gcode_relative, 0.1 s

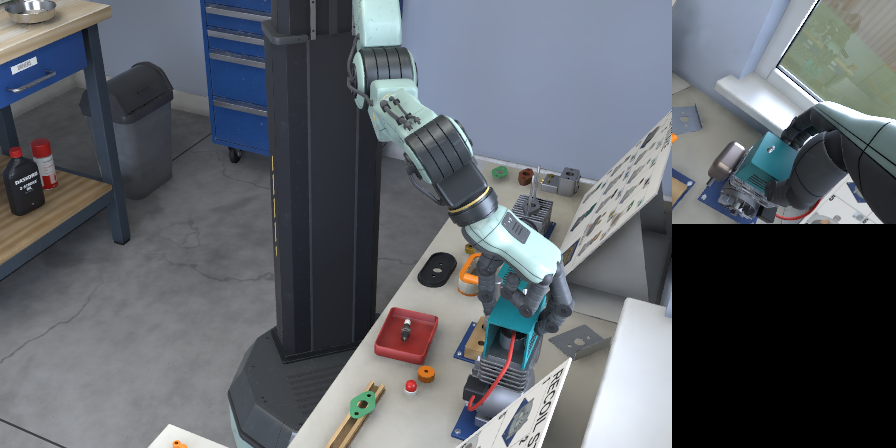R 745 3 202, 1 1 -100, 69 72 1, 52, tips 20 20 149, 30 91 150, 8 91 150, -13 51 67. Camera 1486 -505 887, -80 27 -53, 31 95 0

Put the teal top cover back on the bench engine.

G91 G1 X0.0 Y0.0 Z0.0 A0.0 B0.0 C0.0 S37.4
M100 (thumb) -1.5 -10.0 2.1
M100 (index) 0.9 4.9 0.8
M100 (middle) -0.3 5.3 1.4
